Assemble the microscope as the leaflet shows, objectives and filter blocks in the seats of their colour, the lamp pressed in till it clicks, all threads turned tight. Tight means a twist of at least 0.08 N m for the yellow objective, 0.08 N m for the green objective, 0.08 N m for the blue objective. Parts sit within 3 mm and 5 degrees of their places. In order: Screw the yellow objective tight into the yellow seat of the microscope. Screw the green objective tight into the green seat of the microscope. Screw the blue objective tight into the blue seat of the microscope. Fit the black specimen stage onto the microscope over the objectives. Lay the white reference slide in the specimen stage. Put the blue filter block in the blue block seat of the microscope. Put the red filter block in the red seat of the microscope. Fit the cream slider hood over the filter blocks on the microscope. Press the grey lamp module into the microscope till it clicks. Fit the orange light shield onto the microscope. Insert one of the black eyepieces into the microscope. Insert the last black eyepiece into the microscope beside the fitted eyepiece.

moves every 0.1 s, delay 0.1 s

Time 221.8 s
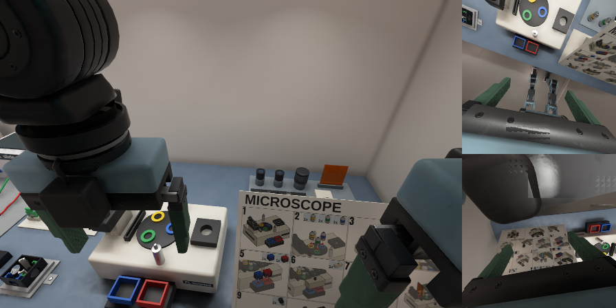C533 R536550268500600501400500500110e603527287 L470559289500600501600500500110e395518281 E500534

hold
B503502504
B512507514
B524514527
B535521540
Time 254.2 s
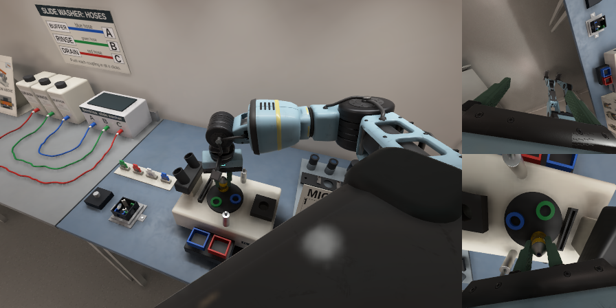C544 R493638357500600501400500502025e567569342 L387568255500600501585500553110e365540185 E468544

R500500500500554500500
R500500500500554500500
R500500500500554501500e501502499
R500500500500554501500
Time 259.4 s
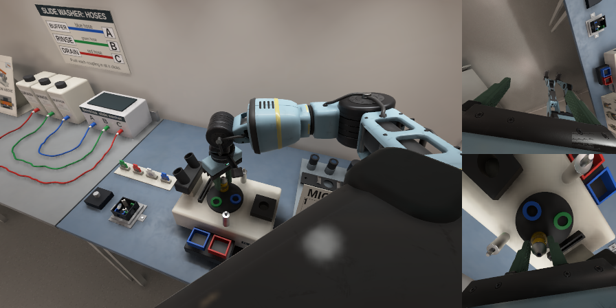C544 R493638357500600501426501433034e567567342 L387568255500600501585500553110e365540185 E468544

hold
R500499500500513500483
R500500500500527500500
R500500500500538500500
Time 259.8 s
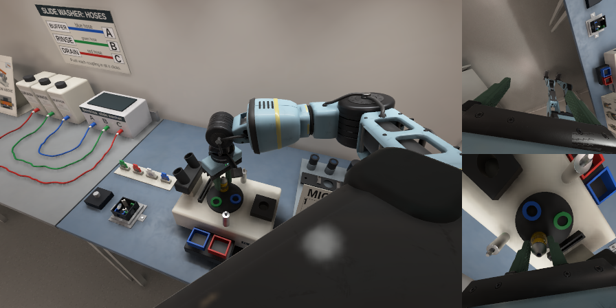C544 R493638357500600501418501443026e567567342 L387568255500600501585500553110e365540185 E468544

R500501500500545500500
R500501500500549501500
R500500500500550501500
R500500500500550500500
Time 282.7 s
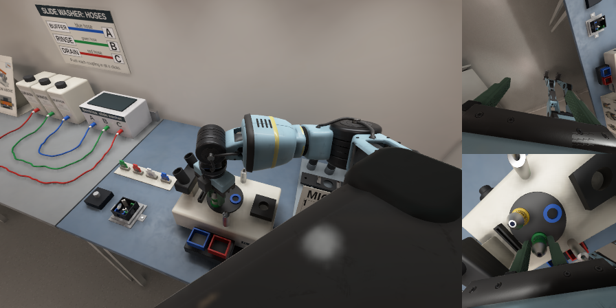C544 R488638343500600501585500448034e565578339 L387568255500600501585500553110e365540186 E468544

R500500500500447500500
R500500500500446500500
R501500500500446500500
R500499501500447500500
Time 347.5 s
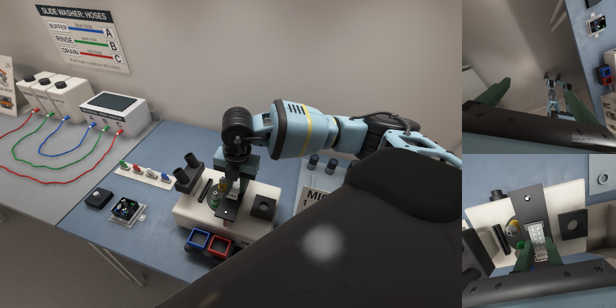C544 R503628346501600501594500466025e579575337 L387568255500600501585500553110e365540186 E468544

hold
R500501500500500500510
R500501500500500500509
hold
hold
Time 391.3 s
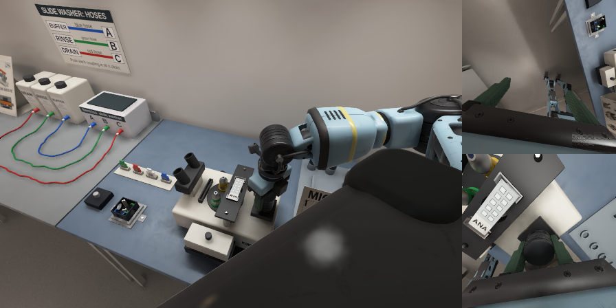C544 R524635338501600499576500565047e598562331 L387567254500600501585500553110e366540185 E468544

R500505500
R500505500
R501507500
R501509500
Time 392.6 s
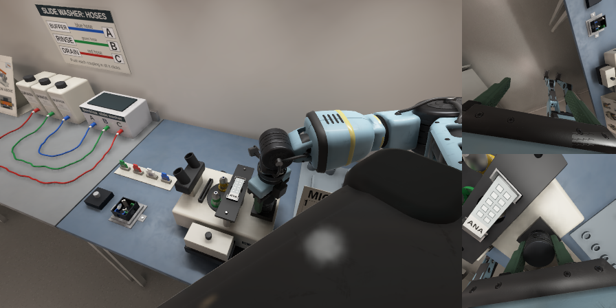C544 R524637338501600500576499564047e598563331 L387567254500600501585500553110e366540186 E468544

R500498500
hold
hold
R500499500500500500500
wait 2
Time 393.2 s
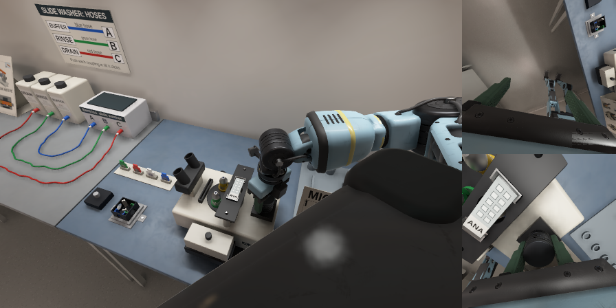C544 R524637338501600500576499564047e598563331 L387567254500600501585500553110e366540185 E468544

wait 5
R500500500500500500510
R500500500500500500508
hold
hold
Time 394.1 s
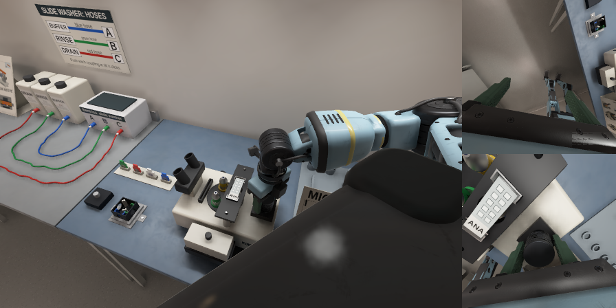C544 R524637338500600500576499564055e598563331 L387567254500600501585500553110e366540185 E468544

R500499500
R500491499499500500500
R500482499
R500477500
R503475502
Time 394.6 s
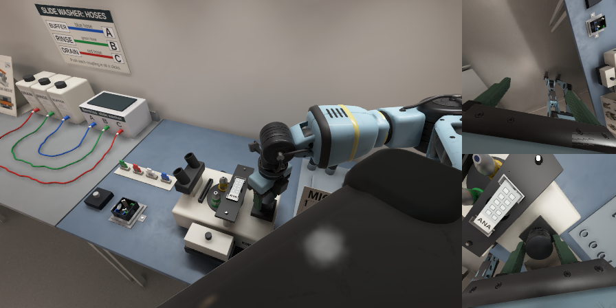C544 R524630338500600500576500564055e599561331 L387567254500600501585500553110e366540185 E468544

R513473509500499500500
R527474516500497500500
R540480524500495500500
R549486530500492500470
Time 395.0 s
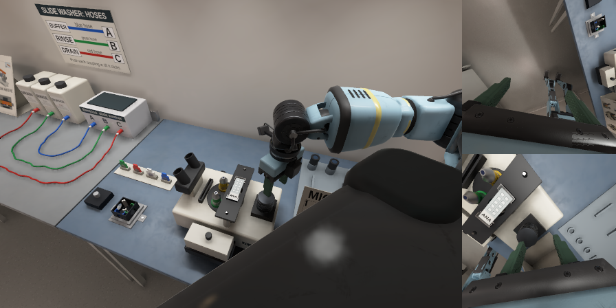C544 R532620343500600500574500567055e605557327 L387567254500600501585500553110e366540185 E468544

R553491533500492500500
R553493533500492500500
R554495532500493499500
R555496532501493499500
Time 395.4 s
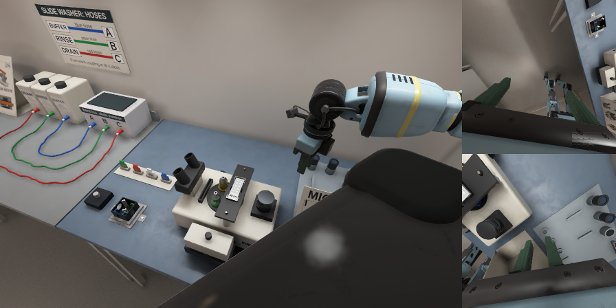C544 R558616358500600499565500576025e619552314 L387567254500600501585500553110e366540185 E468544

R555498530501493500500
R556499529500493500500
R557501526500492500500
R558503524501492500500
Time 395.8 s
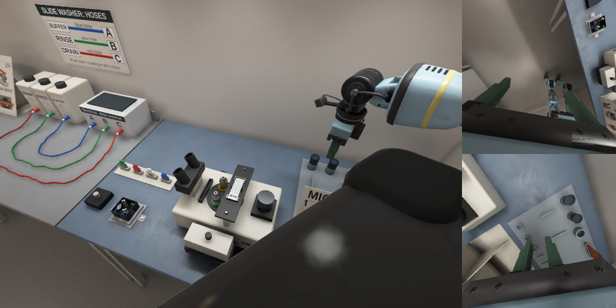C544 R579615369500600499558501581025e623550309 L387567254500600501585500553110e365540185 E468544

R559506520501493499500
R560508517500494499500e504501495
R560511512500493500500e504503496
R560514508501493500500
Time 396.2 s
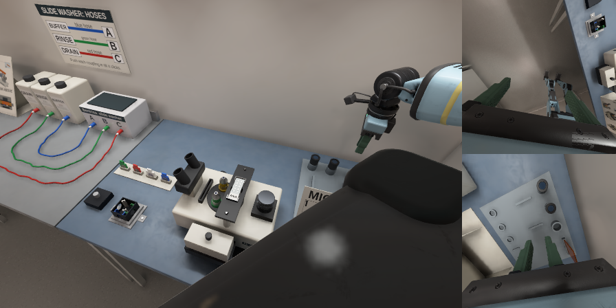C544 R605618377500600499550501587025e626548305 L388567254500600501585500553110e366540185 E468544

R561516505501493500500
R560520501500493499500
R555520501500493499500
R549520501501493499500
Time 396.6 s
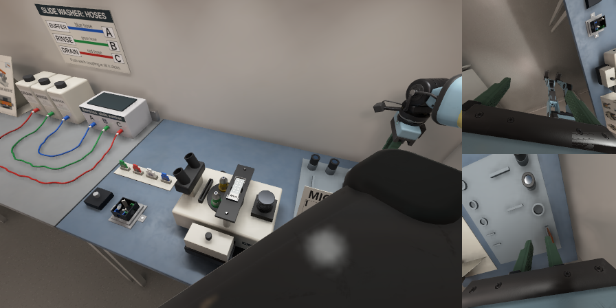C544 R634627379500600499539501592025e625550306 L388567254500600501585500553110e366540185 E468544

R536519501
R524517500500498499500
R511513500
R503509500
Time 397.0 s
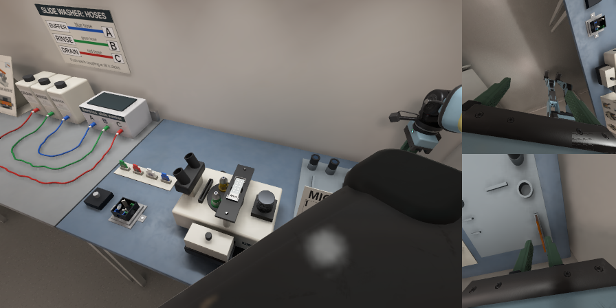C544 R645633379500600500535500594025e623552309 L388567254500600501585500553110e366540185 E468544

R500506500
R500504500
hold
hold
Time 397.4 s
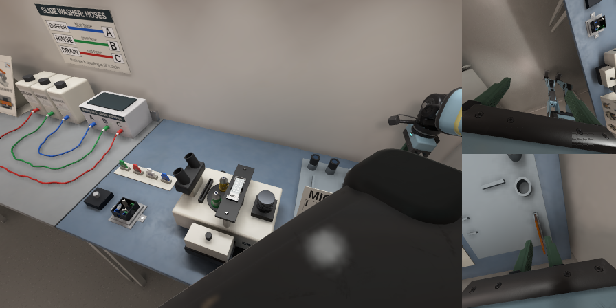C544 R645636379501600500535500594025e622554311 L388567254500600501585500553110e366540185 E468544

R499502500
R500511499500499500500
R500520498
R500522499500499500500
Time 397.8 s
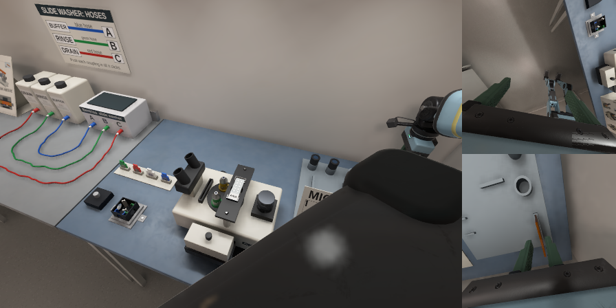C544 R645640378500600500534500594025e621555312 L388567254500600501585500553110e366540185 E468544

R501519499500499500475
R500511499
R500503500
hold
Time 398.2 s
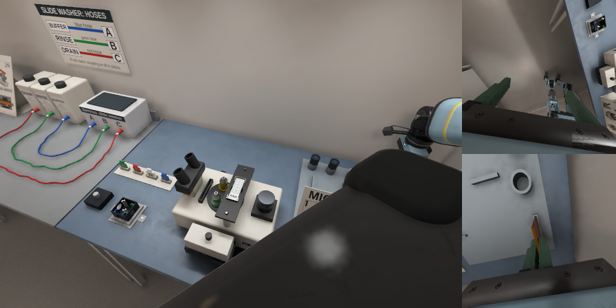C544 R645645378501600500533500594003e619557314 L388567254500600501585500553110e366540185 E468544

R500498500
R500491500
R497482500
R483478498500502500500
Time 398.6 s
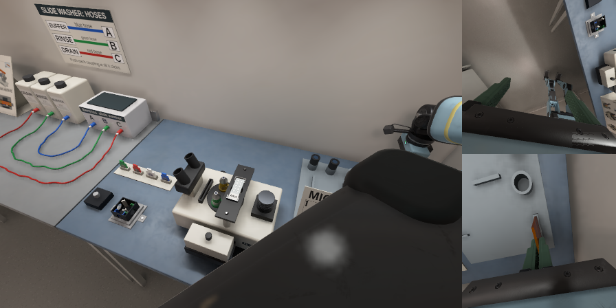C544 R645643378501600500533500594003e619557313 L388567254500600501585500553110e366540185 E468544

R465477495500504501500
R451478493500512501500
R443481491500519501500
R439483491500520500500e508496488
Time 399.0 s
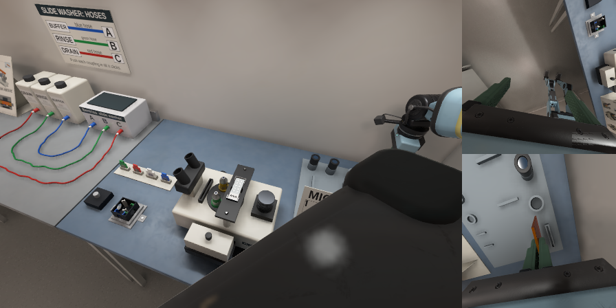C544 R626632376500600500549500587003e626549304 L388567254500600501585500553110e366540185 E468544

R438484490500519500500
R437485491500518501500
R438487490499517501500
R437486491499516501500
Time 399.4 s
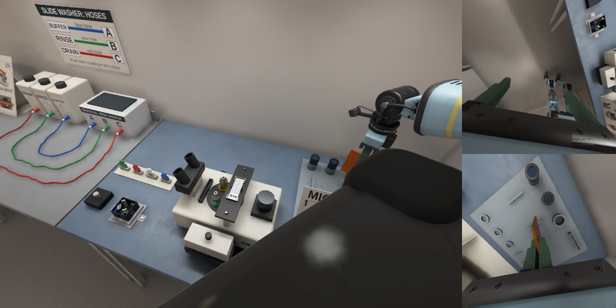C544 R599626372501600500570499572003e627549303 L387567254500600501585500553110e365540185 E468544

R438485490500516500500
R438485490500517500500
R438486491500517501500
R438486491499516501500
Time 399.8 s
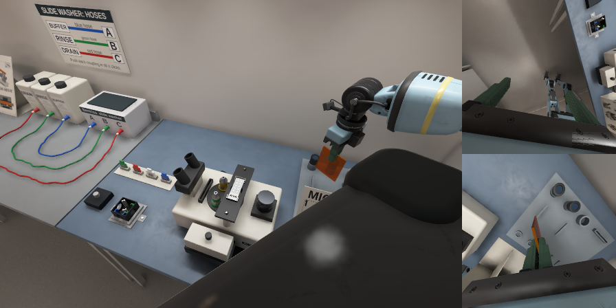C544 R572620368500600501585499553003e622551311 L387567254500600501585500553110e366540185 E468544

R439485491499516500500
R439485491500517500500e472505530
R438485491500517500500e470502530
R438485490500516500500e465501531
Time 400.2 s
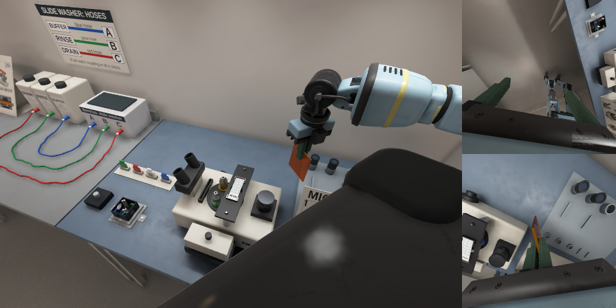C544 R545613364500600501595499530003e610553323 L387567254499600501585500553110e365540185 E468544

R439487490500516500500
R439485491500516500500
R439485491500516500500
R439487491500517500500
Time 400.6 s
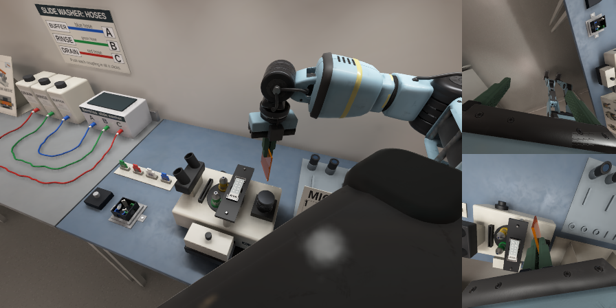C544 R519607360501600500600499507003e591554336 L387567254500600501585500553110e365540185 E468544

R438488491500518501500
R437493491500520501500e444497517
R439500491500522500500
R447513492500517500500
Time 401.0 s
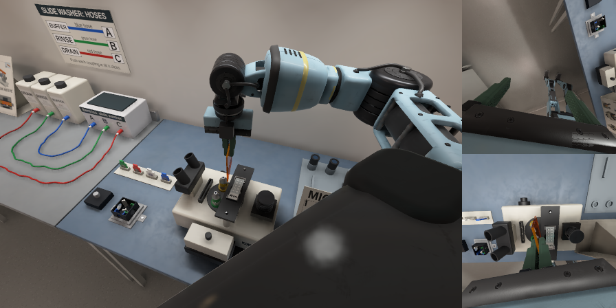C544 R492604356501600500597499478003e567554344 L387567254500600501585500553110e366540185 E468544

R459526493500511500500
R476530496501506500500
R491527499501503501500
R499519500
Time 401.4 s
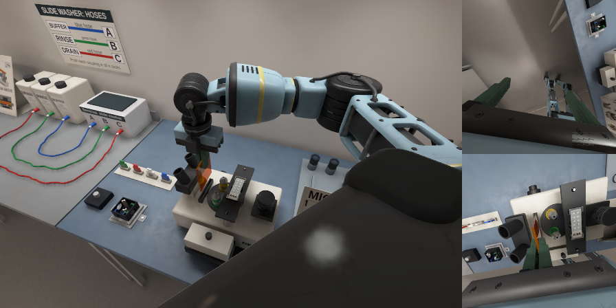C544 R480615354501600501594499467003e556559344 L387567254500600501585500553110e366540185 E468544

R501512500
R500506500
R500504500
hold
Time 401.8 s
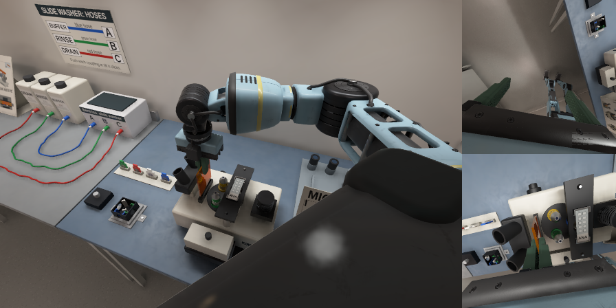C544 R480619354500600501594500467003e556561344 L387567254500600501585500553110e366540185 E468544

hold
hold
R500501500499500500500
R500503499499501500500
R499504499499501500500
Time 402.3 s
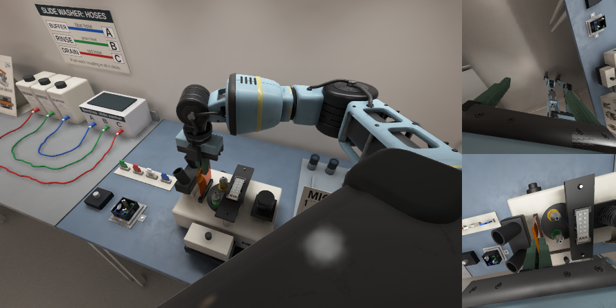C544 R480619354500600500594500466003e556561344 L387567254500600501585500553110e366540185 E468544

R500504499
R500505500
R500505500
R500505500
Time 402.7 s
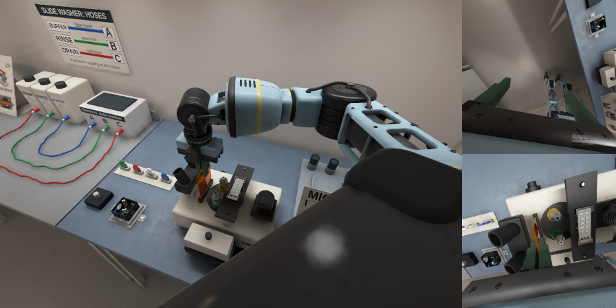C544 R479621354500600499594500466003e555562344 L387567254500600501585500553110e366540185 E468544

R500505500
R500505500
R500505500
R500505500
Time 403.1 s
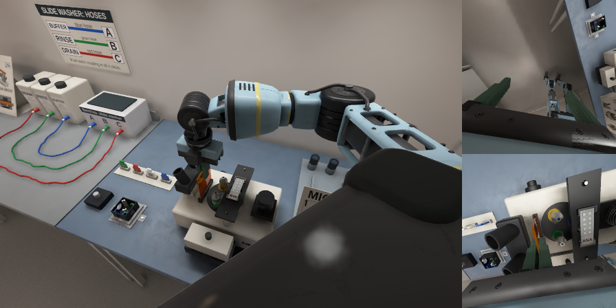C544 R479624354500600499594500466003e555563343 L387567254500600501585500553110e366540185 E468544

R500505500
R500504500
hold
hold
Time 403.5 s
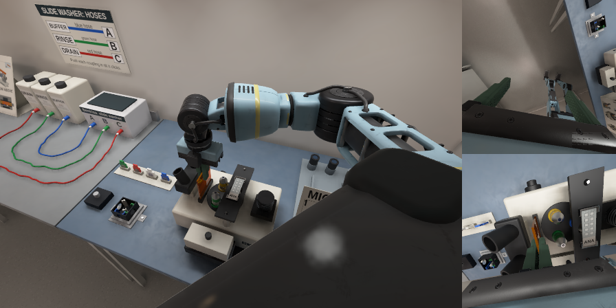C544 R479625354500600500594500466003e555564344 L387567254500600501585500553110e365540186 E468544

R500500501
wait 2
R500500500
R500500500500500500510
R500500500500500500506
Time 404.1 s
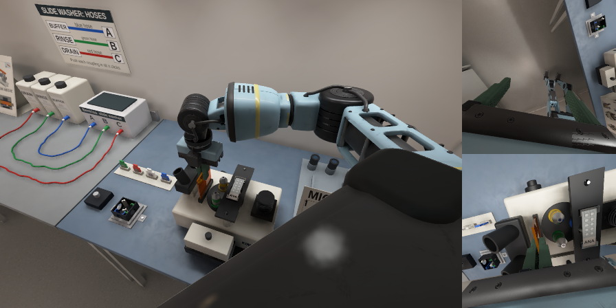C544 R479625354500600499594499466003e555564343 L387567254500600501585500553110e366540185 E468544

hold
hold
R501500499
R501497499
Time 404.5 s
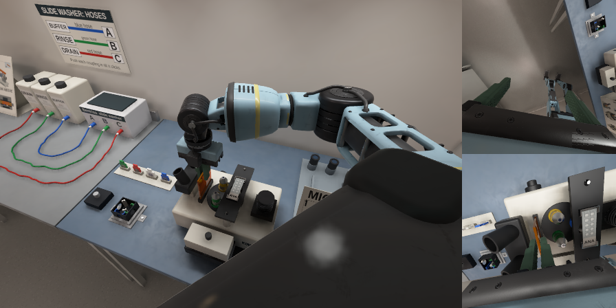C544 R479625354500600500594500466008e555564343 L387567254500600501585500553110e366540185 E468544

R500493500
R499488501
R500485500
R500484500
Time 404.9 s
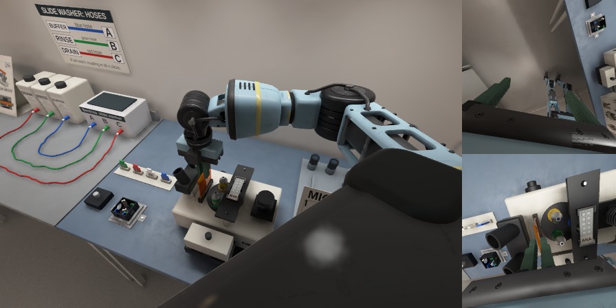C544 R479621354500600500594500466008e555562344 L387567254500600501585500553110e366540185 E468544

R500485500
R500489500
R500493500
R500497500
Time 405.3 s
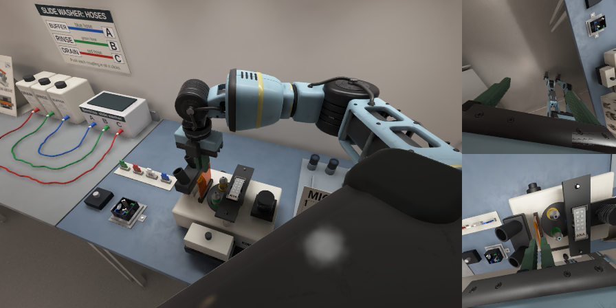C544 R479615354500600499594500466008e556560344 L387567254500600501585500553110e366540185 E468544

hold
hold
hold
hold
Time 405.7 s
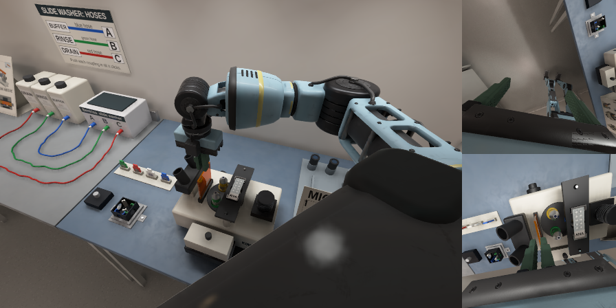C544 R479615354500600499594500466008e556560344 L387567254500600501585500553110e366540185 E468544

hold
hold
hold
hold
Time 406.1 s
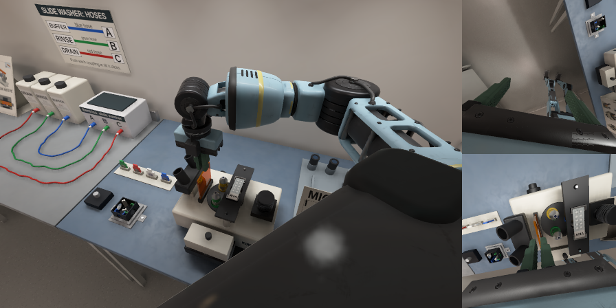C544 R479615354500600499594500466008e556560344 L387567254500600501585500553110e366540185 E468544

R510498504
R521496510501500500540
R535499517502499500540
R545506521504498500538
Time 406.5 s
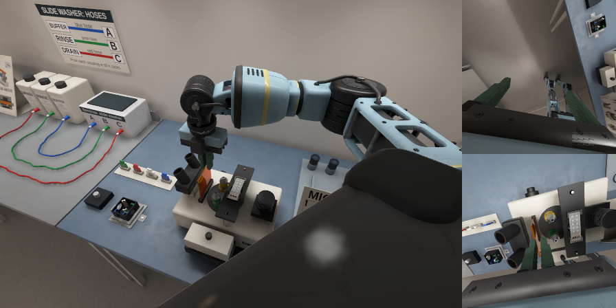C544 R486614356500600501594500466019e564559344 L387567254500600501585500553110e366540185 E468544

R552511524504498499500
R555513524504497498500
R556514525504497499500
R556514526504498499500e541496485
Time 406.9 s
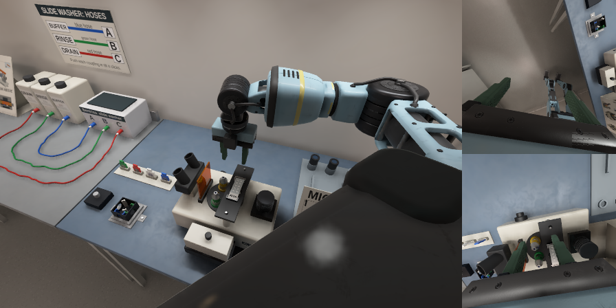C544 R508618367502600507595500470050e583559339 L387567254500600501585500553110e365540185 E468544

R555514526504498499500
R555513526505498499500
R556515525504498499500
R555514525504499499500
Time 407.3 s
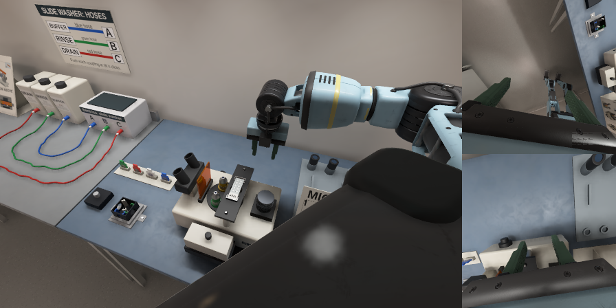C544 R532625378503599513596501473050e598558332 L387567254500600501585500553110e365540185 E468544

R555514526504499498500
R555515526504498498500
R555515526504498499500
R555515525505498499500
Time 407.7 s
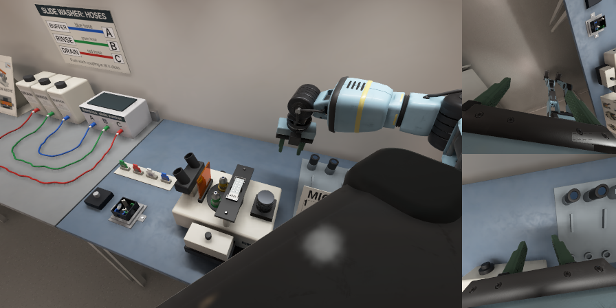C544 R556631389504598518597500476050e607558325 L387567254500600501585500553110e365540185 E468544

R552515523505498498500
R546516521504498498500
R534516516503499499500
R523516510
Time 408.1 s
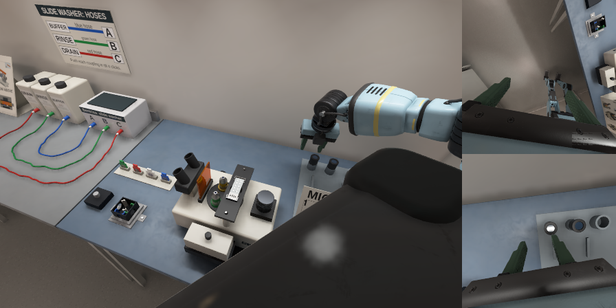C544 R578638399506597524598500478050e610559323 L387567254500600501585500553110e365540185 E468544

R511513505
R503509502
R500506500e498498502
R499504500
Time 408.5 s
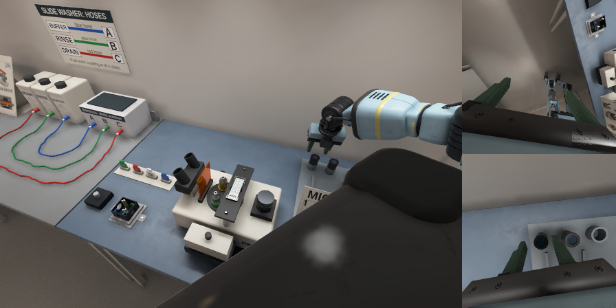C544 R582643401506597525598500478050e609560323 L387567254500600501585500553110e365540185 E468544

hold
hold
hold
R501512498
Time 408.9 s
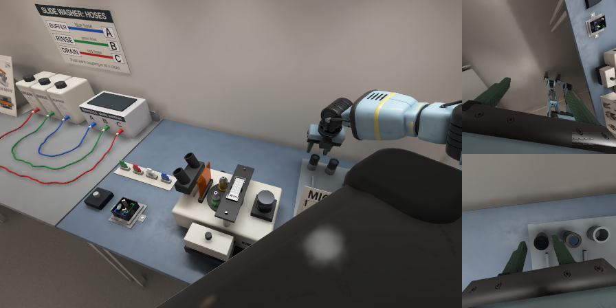C544 R582644401506597525598500478050e609560324 L387567254500600501585500553110e365540185 E468544

R501523498
R501525499
R500520500500499500460
R500512499500499500460
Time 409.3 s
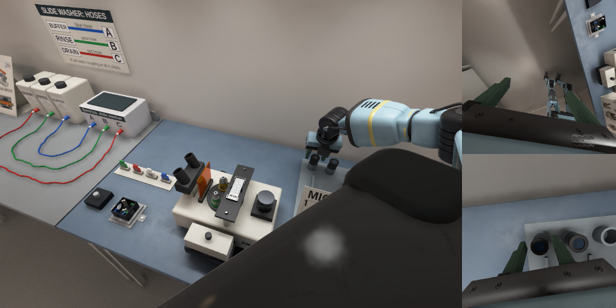C544 R582653400506597525598500479045e607563325 L387567254500600501585500553110e365540185 E468544

R500504499500500500460
R500500500500501500467
R500497500
R500486500
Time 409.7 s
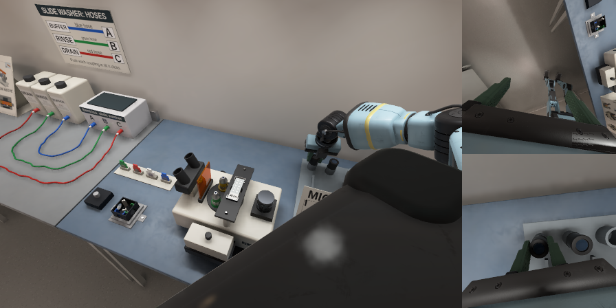C544 R582654400506597525598500478032e606564325 L387567254500600501585500553110e366540185 E468544

R498473501
R486467500500499500500
R472467499500497499500
R459467499498490497500
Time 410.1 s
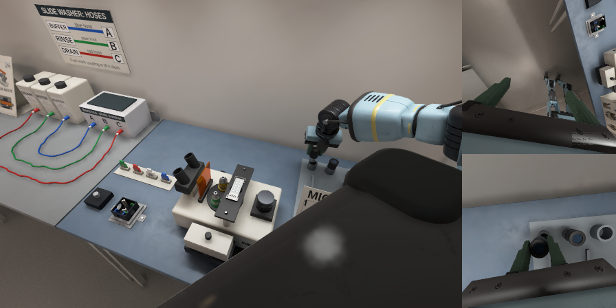C544 R576641400506597525598499480032e608560324 L387567254500600501585500553110e365540185 E468544

R451467499497483495500
R447468498496482494500
R446469497496484495500
R446470496497486496500e472493519
